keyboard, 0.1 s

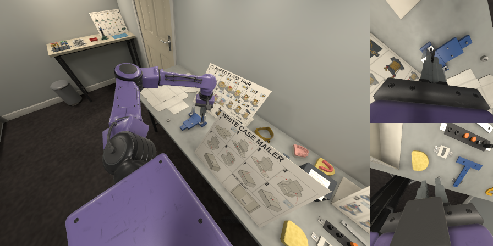R 469 460 -90, 0 100 0, 92 0 -39, 20. L 107 545 505, 0 100 0, -99 0 14, 4. Base. Head 52 52. Camera 672, 0 79 62, 100 0 0

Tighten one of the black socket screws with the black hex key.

L> e6 x4
